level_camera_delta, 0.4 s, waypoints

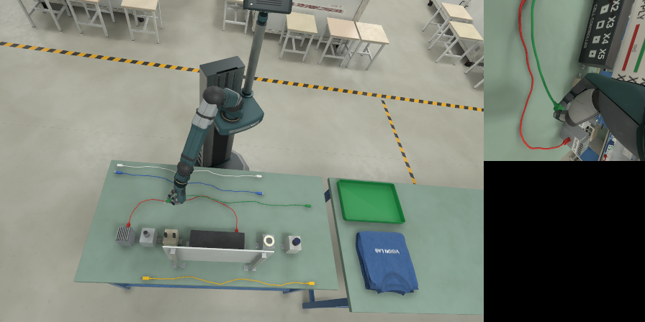R -192 1323 519, -69 72 -5, 51 44 -74, 3, tips 16 34 124, 16 58 126, 7 45 63. Base. Camera 2248, 12 85 51, 99 -14 0

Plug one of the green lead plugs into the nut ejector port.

R481490498523456518497t501515495i503484494m500500500 B500500500
